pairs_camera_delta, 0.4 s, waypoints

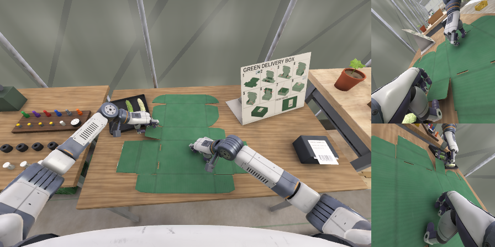R 68 154 755, -1 59 81, -77 -52 37, 25, tips 16 19 106, 16 75 108, 6 44 74, -10 40 66, -21 39 60. L -180 32 804, 21 53 82, -92 38 -1, 26, tips 16 -18 107, 17 -75 108, 6 -44 74, -10 -40 66, -22 -39 60. Base. Head 0 53. Camera 1491, 0 -61 -79

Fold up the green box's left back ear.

R: position x=+0 y=+8 z=+9 rotation rx=+0.0 ry=-0.5 rz=+0.4 grip=-1 thumb thumb_x=+3 thumb_y=+1 thumb_z=+2 index index_x=-1 index_y=+0 index_z=+0 middle middle_x=+0 middle_y=+0 middle_z=+1 ring ring_x=+0 ring_y=+0 ring_z=+0 little little_x=+0 little_y=+0 little_z=+0 | L: position x=+26 y=-19 z=-20 rotation rx=+3.0 ry=+5.0 rz=-9.5 grip=-3 thumb thumb_x=+4 thumb_y=-4 thumb_z=-2 index index_x=+0 index_y=+0 index_z=+0 middle middle_x=+0 middle_y=+0 middle_z=+0 ring ring_x=+0 ring_y=+0 ring_z=+0 little little_x=+1 little_y=+0 little_z=+0 | base forward=+0 left=+0 turn_left=+0.0
